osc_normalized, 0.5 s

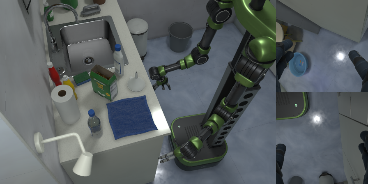R 363 -220 804, 0 0 -100, 100 0 0, 126, tips 0 -75 146, 12 74 147, -12 74 147. L 484 378 955, 59 -16 -79, -77 -41 -49, 100, tips 0 58 148, 12 -59 148, -12 -59 148. Camera 793 910 2462, -12 -56 -82, -98 19 1

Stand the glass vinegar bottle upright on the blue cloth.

[0.000, 0.002, 0.000, 0.000, 0.000, 0.000, -1.00, 0.000, 0.000, 0.000, 0.000, 0.000, 0.000, 0.000, 0.000, 0.000, 0.545, 0.001, 0.587, -0.369, -0.307, 0.293, -0.80, 0.000, 0.000, 0.000, 0.000, 0.000, 0.000, 0.000, 0.000, 0.000]
